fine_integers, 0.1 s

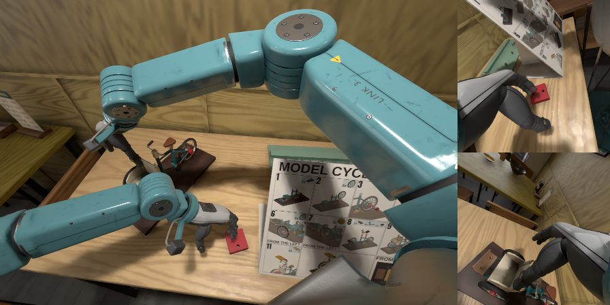R 568 63 218, -1 -1 -100, 86 51 -1, 95, tips 15 -8 124, 24 101 126, 6 102 126. L 316 -82 68, -27 9 -96, -8 99 12, 69, tips 15 -5 124, 24 -88 125, 7 -89 125. Base. Head -26 47. Camera 149 -34 580, 62 -30 -73, -43 -90 0
56760,6280,21830,-15559,-27277,154,9473,1502,-835,12419,2366,10104,12587,629,10172,12573,31564,-8190,6832,1381,-28683,-1549,6863,1488,-503,12435,2366,-8837,12541,659,-8895,12486,0,0,0,-4484,8168

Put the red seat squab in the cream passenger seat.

56763,6272,21843,-15555,-27276,144,9488,1495,-795,12480,2362,10128,12586,625,10194,12571,31204,-10493,6034,-290,-29907,-1367,6865,1471,-526,12432,2369,-8816,12542,663,-8875,12484,-1,-1,0,-4497,8157
